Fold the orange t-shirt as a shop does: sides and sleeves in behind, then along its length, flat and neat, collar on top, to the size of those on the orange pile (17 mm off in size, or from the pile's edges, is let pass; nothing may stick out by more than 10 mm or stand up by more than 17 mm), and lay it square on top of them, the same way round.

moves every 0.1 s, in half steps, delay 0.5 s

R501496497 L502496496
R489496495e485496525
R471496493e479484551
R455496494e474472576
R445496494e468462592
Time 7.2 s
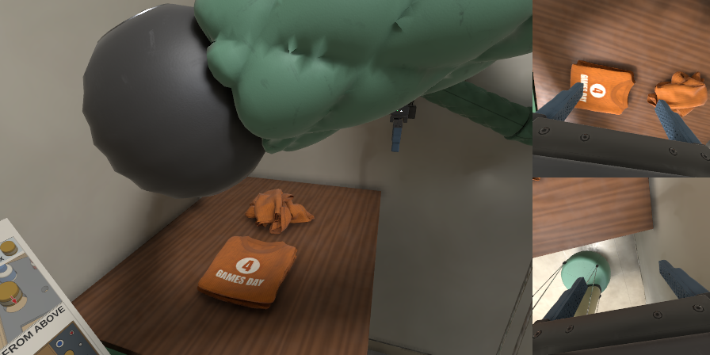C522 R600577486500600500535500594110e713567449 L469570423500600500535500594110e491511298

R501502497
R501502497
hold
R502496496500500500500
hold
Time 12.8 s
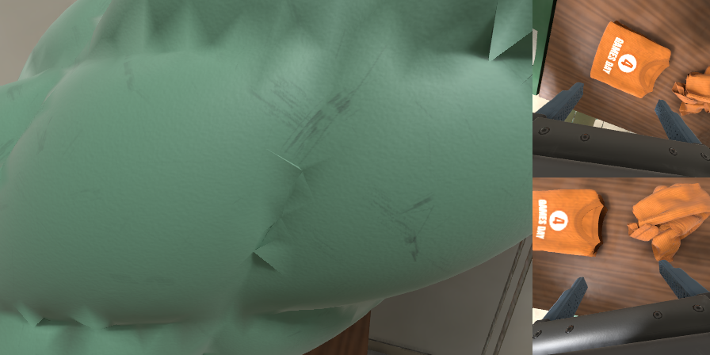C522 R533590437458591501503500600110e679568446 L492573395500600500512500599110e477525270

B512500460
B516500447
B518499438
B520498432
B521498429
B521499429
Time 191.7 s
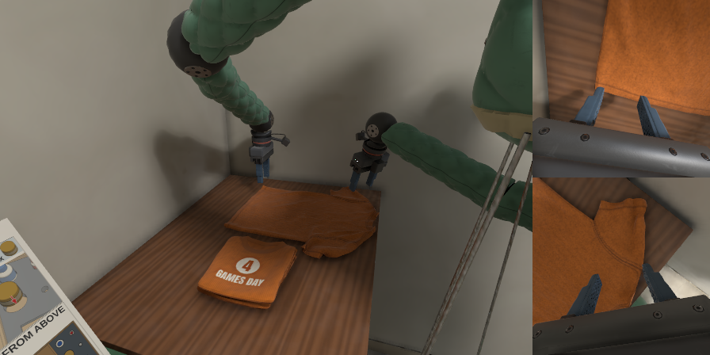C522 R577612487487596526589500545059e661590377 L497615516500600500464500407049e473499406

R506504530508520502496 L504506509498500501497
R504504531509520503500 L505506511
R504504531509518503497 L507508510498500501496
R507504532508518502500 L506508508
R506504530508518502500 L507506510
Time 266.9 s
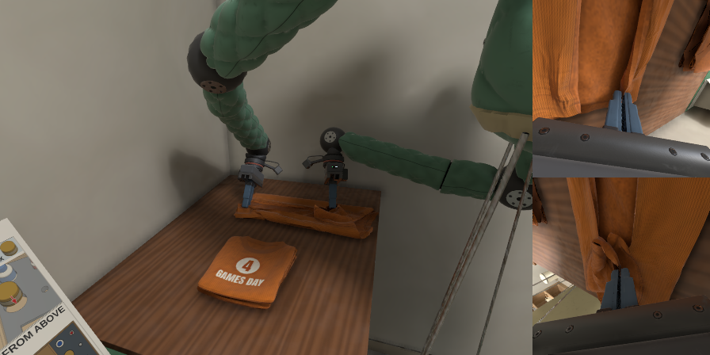C522 R550621469491584446508555583002e657586423 L482624480479579442472439426003e481507408

R501496497
hold
L499496496
R499498498501500502508 L499496496500500500506
hold
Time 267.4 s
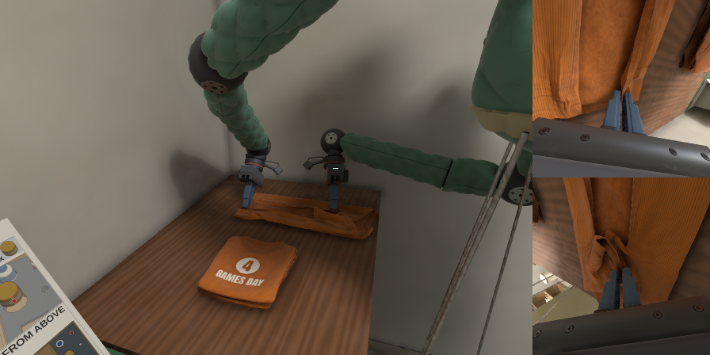C522 R551622469491584446508555583006e659585426 L482625480479579442472439426006e481508408

R501496497 L501496497
R500488500e495494521 L503490501
R501482504e500490532 L505482507
R502478506e500488536 L506478508
R502478506e502488535 L505478507
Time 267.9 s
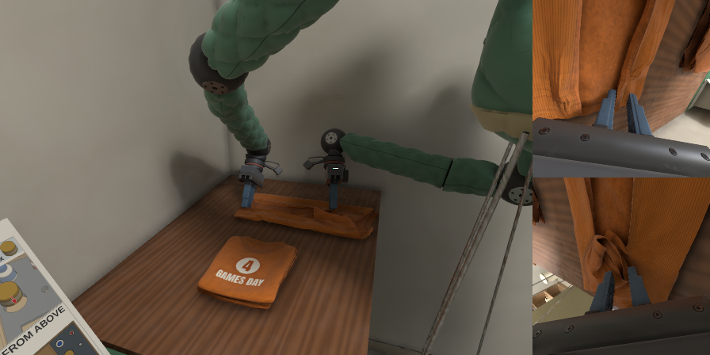C522 R551622469491584446507555584022e660585426 L482625480479579442472438426019e482508408

R501478504e502488538 L503478508
R501480502e502486535 L503478505503500501500
R504482502506502498500e508486533 L505478497511496498500
R506484501513502498504e517484532 L504478485517492496500
R506486498516500499500e519484531 L504478481520490494500
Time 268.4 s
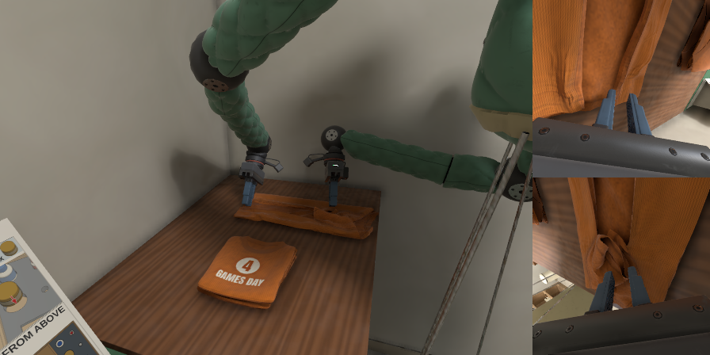C522 R551620470491584446507554584022e662584429 L482622482479579442472438426019e482506409

R509486499518500498506e520484532 L505478482520490494500
R509486499518502498500e520484532 L508480483520490494500
R508486502516500499500e516484530 L509478484520492494500
R509486503516500499500e510486522 L506478484521492495500
R509486499516500499505 L505480482520490494500
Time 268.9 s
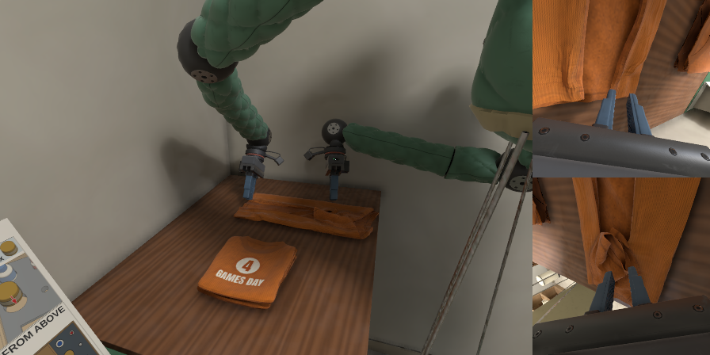C522 R552615472491586450508550586022e667580437 L484617483481583447473444422019e475501406

R509486499516502499500 L505478482520490494500
R506488498514502500500 L506478484518492495500e471490469
R503490498509500499500 L504486488512494497500
hold
hold
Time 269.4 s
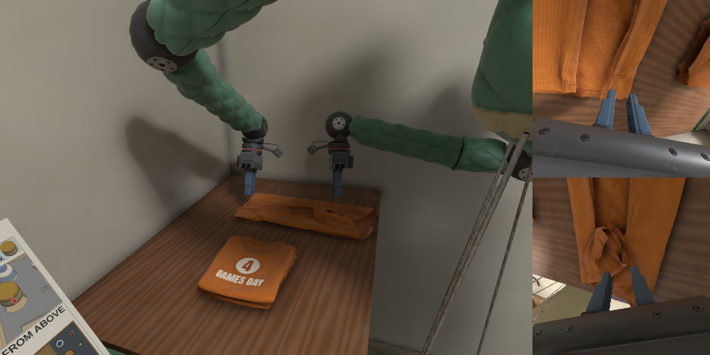C522 R554612472493593465509536593028e675576443 L485612479489592463478462410019e460495395

hold
hold
hold
R498500494503512498500
R499504491507522495500
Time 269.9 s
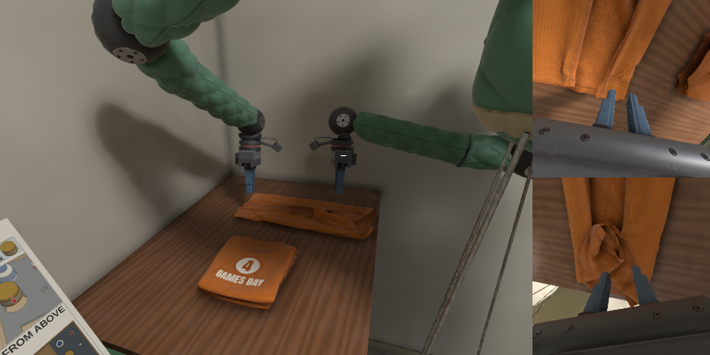C522 R556610472493596475510526596033e677575444 L486609476495597475482474405019e452492386

R498506489508526494500
R499506491507526495500
R497506492507528495500
R497504492507526495500
R499504491505526494500
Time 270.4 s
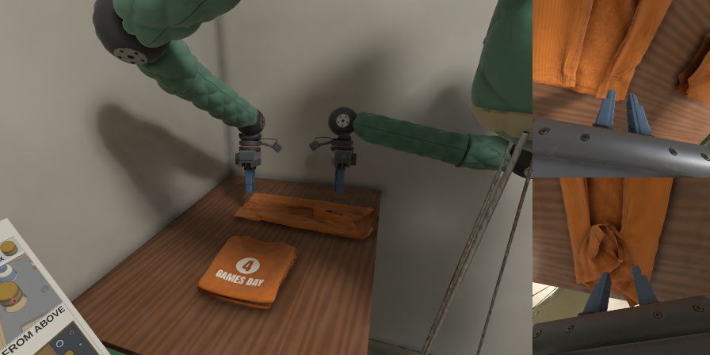C522 R556610473493597475514525596033e677575443 L486609476495597475482474405019e452492386

R499506491505526494500
R497506492507526495500
R497504492508526494500
R499504491508526494500
R499504491507526495500
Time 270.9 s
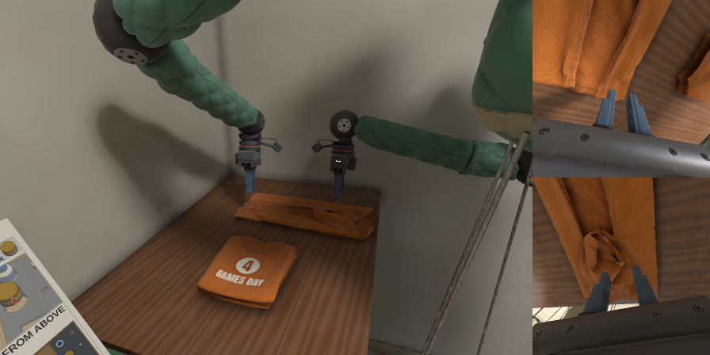C522 R555612471493598483538518591033e676578436 L486609476495597475482474405019e452492386

R499504491507526495500
R497504492507526495500
R497506492505526494500
R499506491505526494500
R499504491507526495500
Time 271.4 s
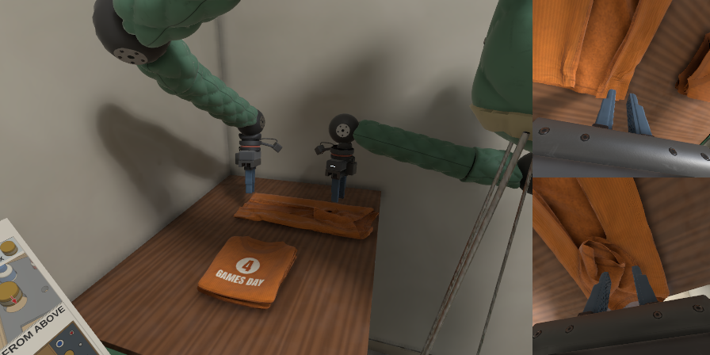C522 R554615469495599491561510579033e674582429 L486609476495597475482474405019e452492386

R499506491507524495500
R498510494505516497500 L501496497
R499512498
R500514500
R501514497
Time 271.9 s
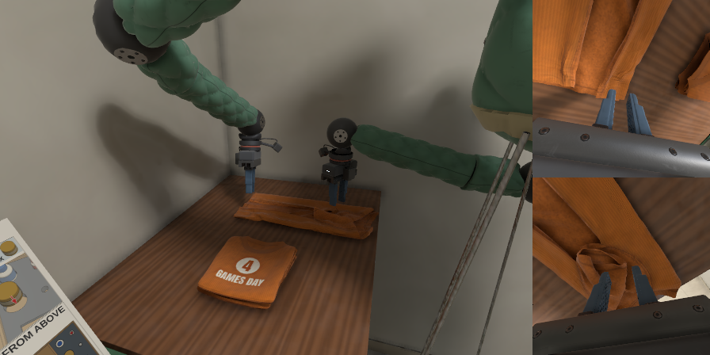C522 R554617468498600497579503562033e670584422 L486609476495597475482474405019e452492386

hold
R501500497
hold
hold
R502502499
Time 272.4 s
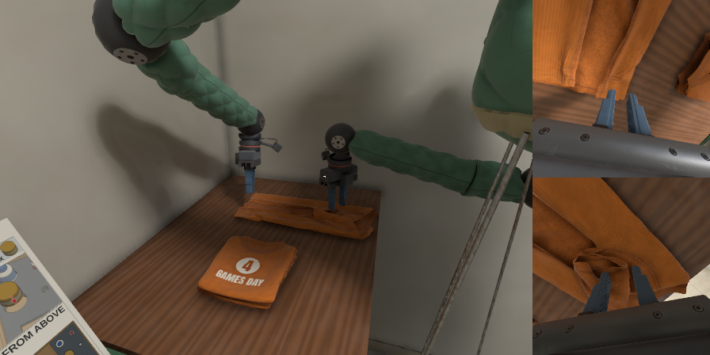C522 R554620467500600501586500552033e669586418 L486609476495597475482474405019e452492386

R502506499
R500508500
R499508498
R501508497
R501508497
R502508499
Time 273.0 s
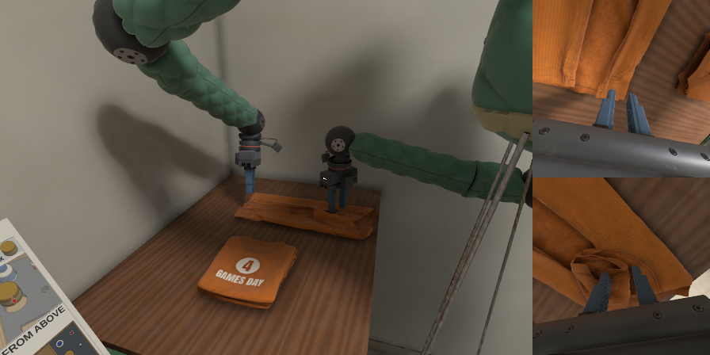C522 R554622467500600501586500552033e669586418 L486609476495597475482474405019e452492386

R502508499500500500495
R502504499
R503500501500500500490
R504496499
R504496499500500500495
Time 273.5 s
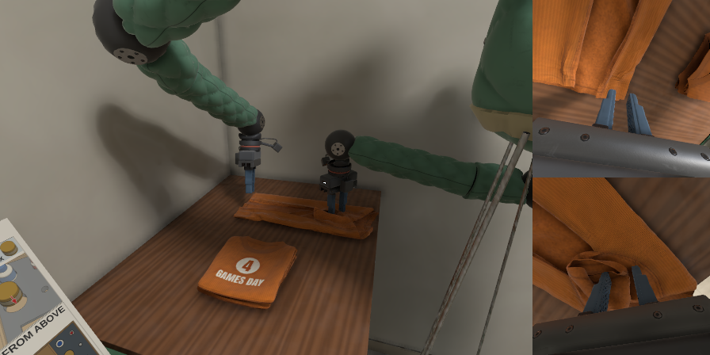C522 R554625467500600501586500552033e669586417 L486609476495597475482474405019e452492386

R504498499
R506498501500498500495
hold
R503498501500500500496
R504498499
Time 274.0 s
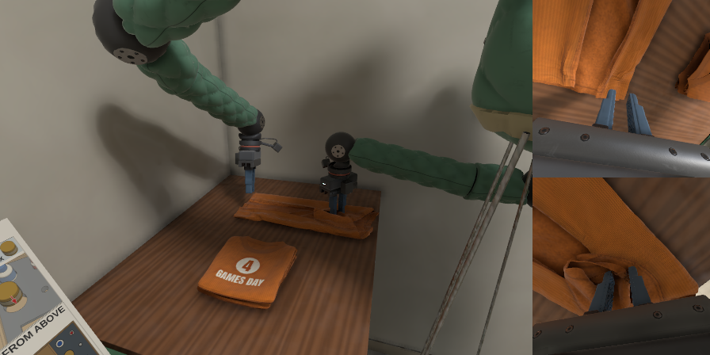C522 R554626467500600500586500552023e670586417 L486609476495597475482474405019e452492386

R504498499500500500497
R504496499
R504496499
R503498501
R503498501
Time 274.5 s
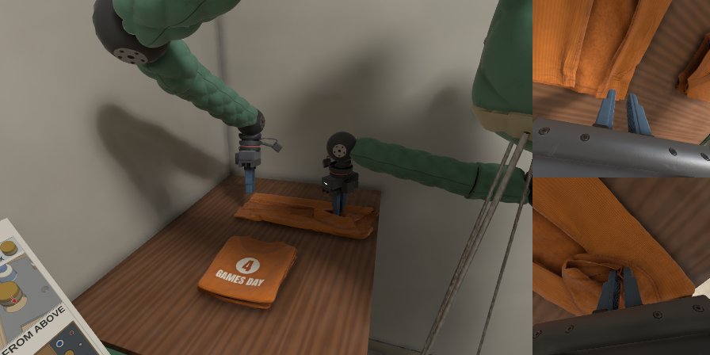C522 R555626468500600500585500552009e671586418 L486609476495597475482474405019e452492386

hold
R502498499
hold
hold
hold
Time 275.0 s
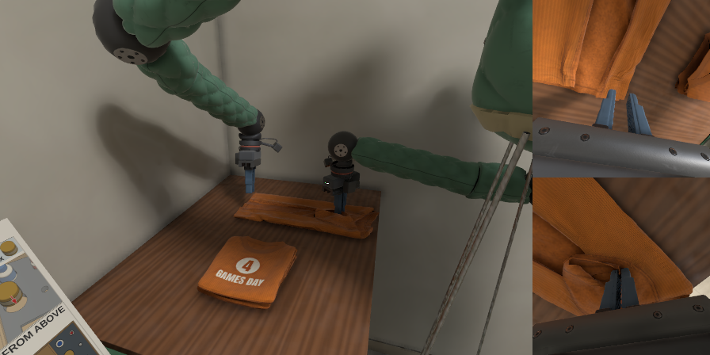C522 R556626468500600500585500552004e672585418 L486609476495597475482474405019e452492386

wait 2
R502492499
R503488498
R504488499
R504488499
R504488499
R504488499501502502500
R506490501501506502500
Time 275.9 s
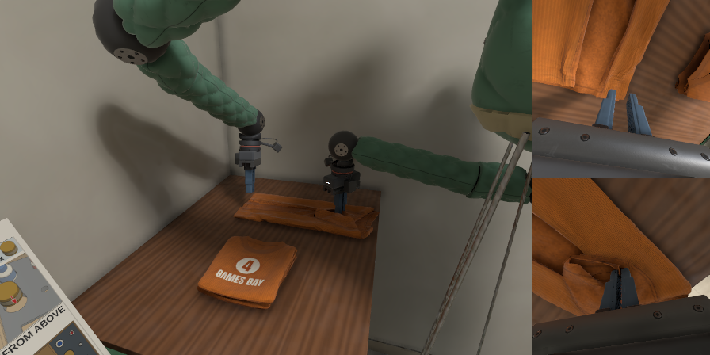C522 R557625469500600500585500552004e672585418 L486609476495597475482474405019e452492386

R506494501500510500500
R506496501500510500500
R507496503500510500500
R507496503500510500500
R507496503500512500500
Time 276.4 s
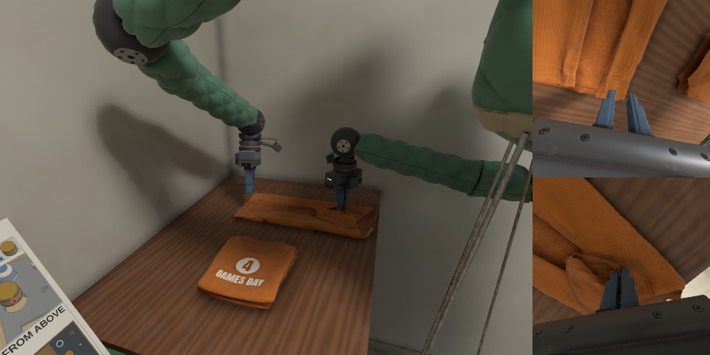C522 R558623469500600500586500552004e673585418 L486609476495597475482474405019e452492386

R507496503502512499500
R506496501502512499500
R506496501500510500500
R507496503500510500500
hold
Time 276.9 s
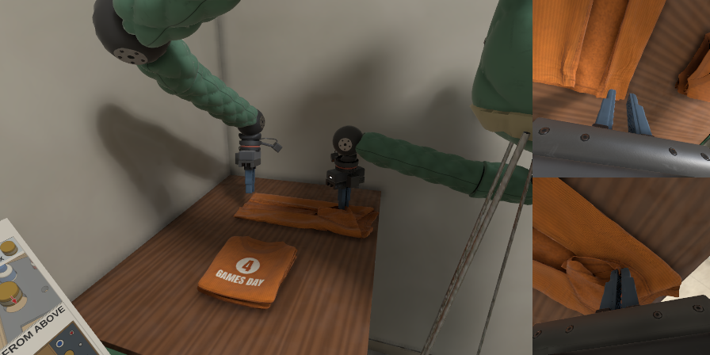C522 R560623470499600500590501543004e673586416 L486609476495597475482474405019e452492386

hold
hold
hold
R499500498500502500500
R500504500
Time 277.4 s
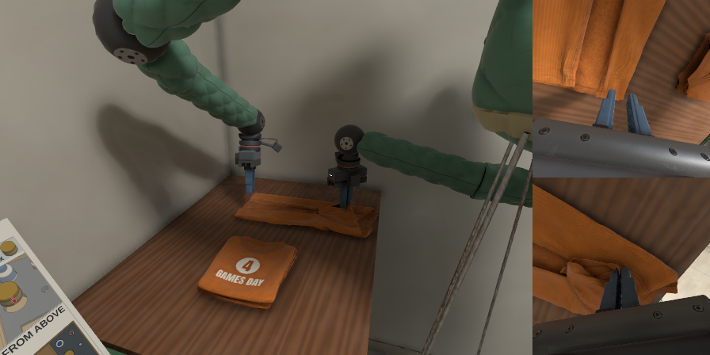C522 R561622472500600500594500534004e672586413 L486609476495597475482474405019e452492386

R500506500500504500500
R500506500
R499504498500502500500
R500504500500502500505
hold
R501498497500502500511
hold
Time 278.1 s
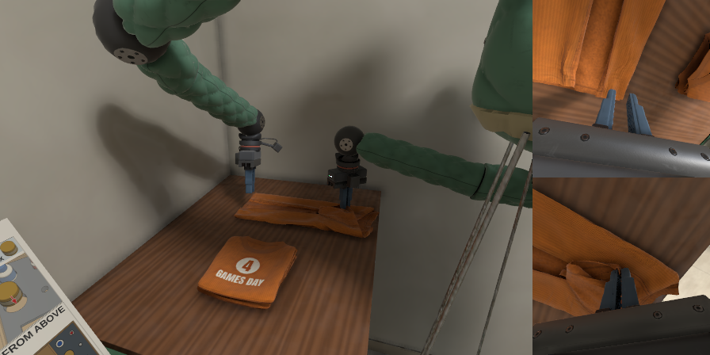C522 R561623472500600500595500531004e672587412 L486609476495597475482474405019e452492386

R501498497500500500507
hold
R502496499
R502488499
R500478500
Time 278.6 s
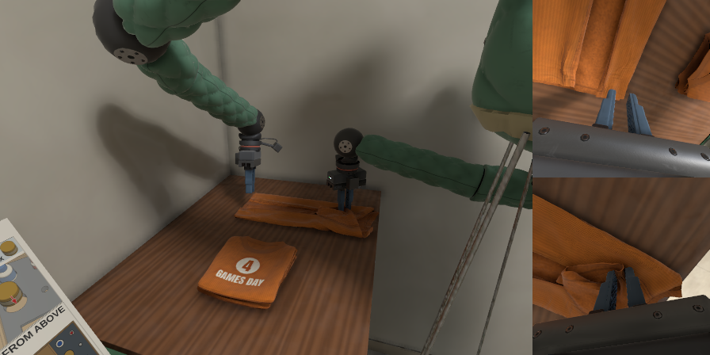C522 R561625472500600500596500530015e671587412 L486609476495597475482474405019e452492386

R500474500
R502476499502500499503
R502476499
R499474498500498500500
R494476502500490500500
